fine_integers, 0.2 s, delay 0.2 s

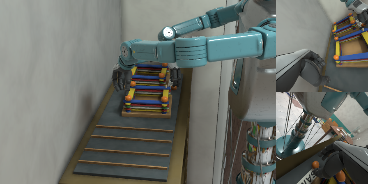R 380 -248 52, 1 0 -100, -31 95 0, 39, tips 15 20 125, 24 74 126, 6 74 125. L 564 109 160, -1 0 -100, -64 77 0, 36, tips 15 -21 124, 24 -72 126, 6 -72 125. Base. Camera 317 1619 834, 11 -91 -41, -99 -12 -1
37989,-24787,5161,-4954,30965,-25,3879,1498,2010,12452,2433,7422,12600,622,7356,12520,56403,10867,15953,10635,-29456,11,3577,1474,-2130,12440,2416,-7223,12552,650,-7192,12495,0,0,0

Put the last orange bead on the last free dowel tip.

38093,-24843,3276,-4943,30971,-27,2549,1504,2702,12455,2333,6622,12500,622,6856,12520,56377,10878,15917,10632,-29454,12,3590,1487,-2105,12442,2413,-7230,12550,647,-7199,12491,0,-8,-1
